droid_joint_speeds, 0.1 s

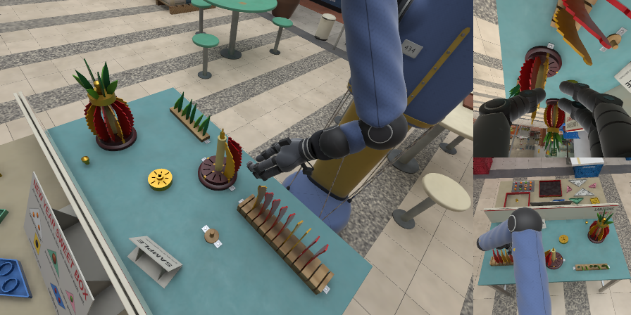R joints 117 4 -140 100 -79 10 159, 773 -195 251, 11 -62 -78, 97 22 -4, 20, tips 0 -22 177, 15 21 178, -15 21 178. Torso joints 795. Base. Camera 1217 12 813, -55 -36 -76, -67 74 13

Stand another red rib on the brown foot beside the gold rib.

[0.07, -0.13, 0.20, 0.04, 0.27, -0.05, -0.64, 0.87, 0.000, 0.000, 0.000, 0.000, 0.000, 0.000, 0.000, 0.000, 0.000, -0.003, 0.000, 0.000, 0.00]
